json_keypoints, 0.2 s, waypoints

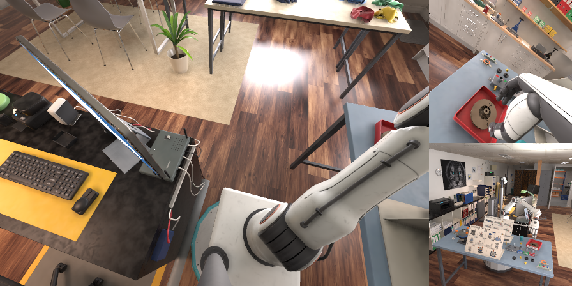R 592 -506 127, 0 -1 -100, -10 -99 1, 60, tips 22 26 177, 33 107 178, 9 107 178, -14 57 94, -30 56 84. Base. Head 15 60. Camera 6 171 670, 48 13 -87, 26 -97 0
{"arm": {"points": [591.9, -504.7, 246.7, 596.2, -465.5, 126.4, 588.1, -545.5, 126.9], "thumb": [21.6, 25.5, 176.8], "index": [33.4, 107.1, 177.7], "middle": [8.9, 107.4, 177.7], "ring": [-13.8, 57.3, 94.0], "little": [-30.3, 55.5, 84.1]}, "base": [0.0, 0.0, 0.000], "head": [0.262, 1.049]}

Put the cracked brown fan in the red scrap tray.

{"arm": {"points": [574.1, -440.8, 319.2, 577.8, -401.2, 199.0, 569.7, -481.1, 199.3], "thumb": [21.6, 25.4, 176.4], "index": [33.4, 106.4, 177.9], "middle": [8.9, 107.4, 177.5], "ring": [-13.9, 57.3, 93.6], "little": [-30.0, 55.5, 84.2]}, "base": [0.5, 0.0, 0.000], "head": [0.260, 1.047]}
